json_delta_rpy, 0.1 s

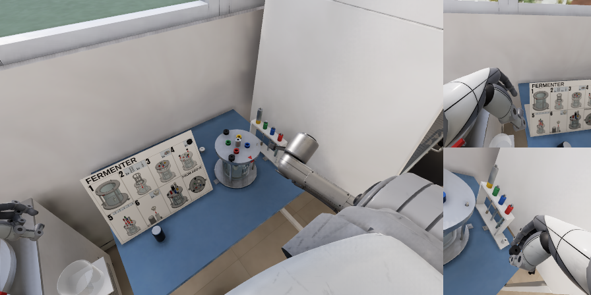R 407 -573 936, 0 0 -100, 50 -87 0, 18, tips 16 32 134, 26 66 136, 7 67 135, -11 45 63. L 538 203 1123, 12 -56 -82, -98 -21 0, 18, tips 16 -27 122, 18 -75 123, 7 -47 80, -11 -43 71. Base. Head -34 48. Camera 119 -44 1618, 55 -37 -74, -56 -83 0

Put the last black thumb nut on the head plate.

{"right": {"position": {"x": 10.8, "y": 5.0, "z": 12.5}, "rotation": {"roll": 0.3, "pitch": 0.1, "yaw": 4.3}, "grip": 0.03, "ring": {"ring_x": 0.0, "ring_y": 0.4, "ring_z": -0.9}}}
